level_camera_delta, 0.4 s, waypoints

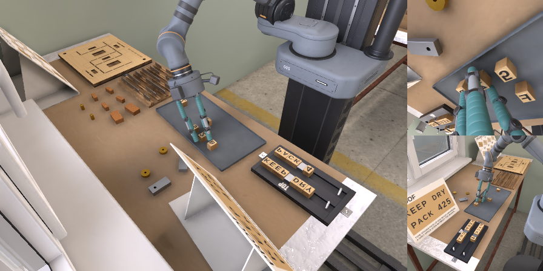R -18 642 684, 29 88 -37, -54 47 70, 42. Base. Camera 1474, -2 69 73, 100 3 0

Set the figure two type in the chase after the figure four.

R500500500500500500488 B500500500
